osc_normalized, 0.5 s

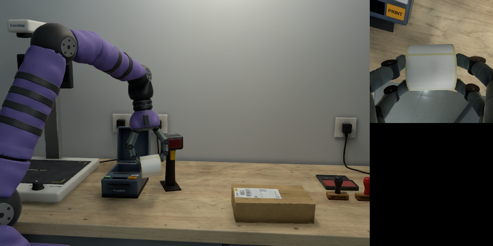R 314 403 1045, 13 -11 -99, 94 33 9, 54, tips 18 -35 146, 18 35 146, -18 35 146, -18 -35 146. Camera 529 -689 1357, -9 98 -18, 100 10 0

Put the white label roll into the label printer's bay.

[-0.486, 0.626, 0.071, 0.315, 0.128, -0.310, 0.38, 0.000, 0.000, 0.000, 0.000, 0.000, 0.000, 0.000, 0.000, 0.000, 0.000, 0.000, 0.000]
